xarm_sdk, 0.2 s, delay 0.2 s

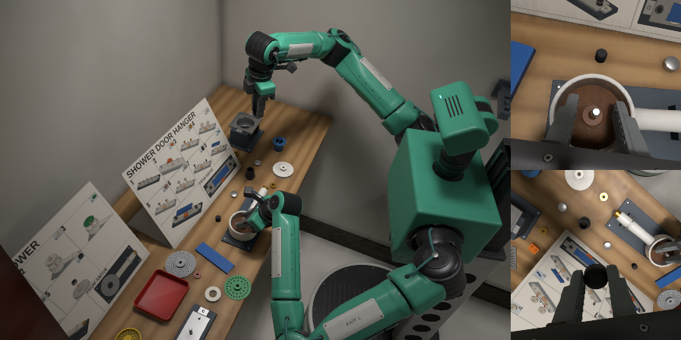R 592 -145 342, 1 0 -100, -56 83 0, 25. L 586 68 72, 59 -21 -78, -33 -94 1, 38. Camera 472 818 1100, 8 -68 -72, -98 -17 5
right.set_servo_cartesian([592.1, -144.8, 342.5, -179.7, 0.4, -146.2])
right.set_gripper_position(189)
left.set_servo_cartesian([586.2, 68.4, 71.9, 179.5, -38.7, -18.7])
left.set_gripper_position(290)

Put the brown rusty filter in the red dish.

right.set_servo_cartesian([592.0, -144.3, 342.7, -179.7, 0.4, -146.2])
right.set_gripper_position(0)
left.set_servo_cartesian([585.6, 69.5, 56.4, 179.3, -38.9, -18.7])
